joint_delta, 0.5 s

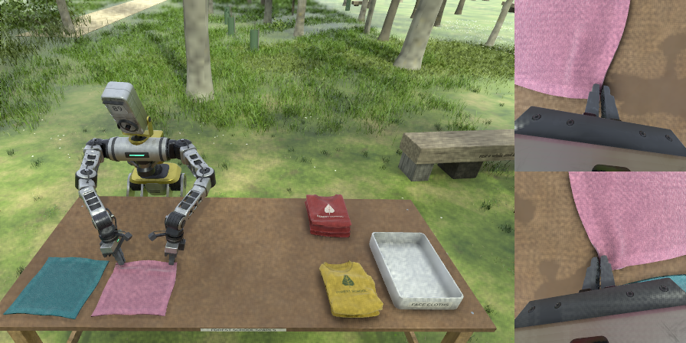R joints 92 -9 -105 28 -71 74 -54, 601 35 758, 10 17 -98, 100 -2 9, 4. L joints 89 33 -94 55 -80 78 -70, 602 243 758, 9 -18 -98, -100 1 -9, 6. Torso joints 227. Base. Camera 1523 551 1803, -84 4 -54, 3 100 2

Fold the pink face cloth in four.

R489482501457501507477501 L496488499481498499492494 B500500500
